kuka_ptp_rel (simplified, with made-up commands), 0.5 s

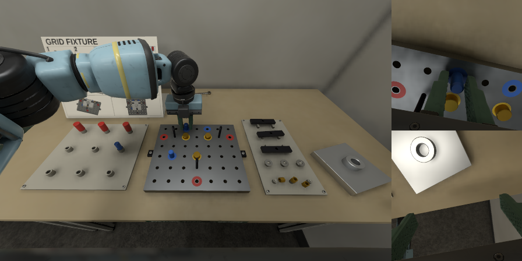R joints 69 116 -31 116 113 -90 12, 322 -522 136, -1 1 -100, 0 -100 -1, 110. L joints 133 13 -102 80 103 -83 64, 554 35 32, -1 0 -100, 0 -100 0, 23. Torso joints 341. Base. Head 0 48. Camera 215 0 383, 67 0 -74, 0 -100 0

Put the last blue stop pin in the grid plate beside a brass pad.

R: PTP_REL {A1 -0.14, A2 -0.09, A3 0.07, A4 0.15, A5 -0.10, A6 0.04, A7 0.22}
L: PTP_REL {A1 5.76, A2 4.90, A3 2.25, A4 4.29, A5 4.04, A6 -4.57, A7 -0.39}
L: GRIP(31.6)
SET_torso({t1 1.1})
